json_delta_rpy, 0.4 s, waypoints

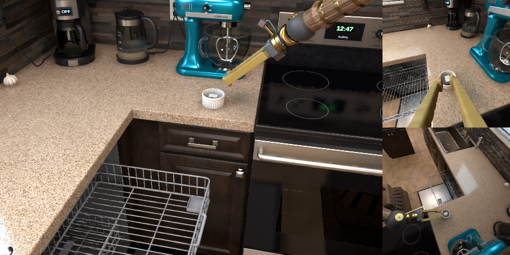R 589 783 1048, 15 70 -70, 98 -17 4, 24. Camera -734 638 1667, 82 18 -54, 22 -98 0

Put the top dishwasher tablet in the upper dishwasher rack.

{"arm": {"position": {"x": 18.4, "y": 12.4, "z": -34.7}, "rotation": {"roll": -4.9, "pitch": 3.1, "yaw": 6.0}}}
